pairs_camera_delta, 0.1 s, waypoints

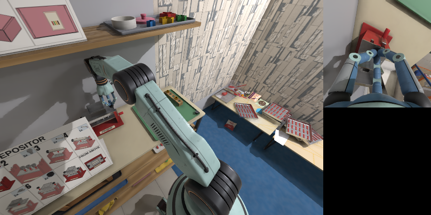R -326 -30 753, -2 71 70, 49 62 -61, 3, tips 0 -9 147, 8 5 147, -8 4 147. Base. Camera 1543, 0 -69 -73

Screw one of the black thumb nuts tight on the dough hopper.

position x=+0 y=+5 z=+5 rotation rx=+0.3 ry=+0.6 rz=+0.8 index index_x=+0 index_y=+0 index_z=+0 middle middle_x=+0 middle_y=+0 middle_z=+0 | base forward=+0 left=+0 turn_left=+0.0
